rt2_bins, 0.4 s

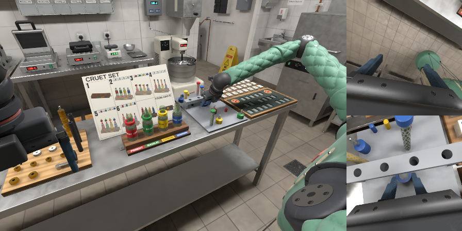R 739 -164 880, 49 -11 -86, -21 -98 0, 39. L 440 647 1144, 0 0 -100, 0 -100 0, 110. Base. Camera 142 589 1402, 65 -54 -54, -64 -77 0

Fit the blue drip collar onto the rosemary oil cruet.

0 112 131 127 128 128 128 187 128 128 128 128 128 128 0 128 128 128
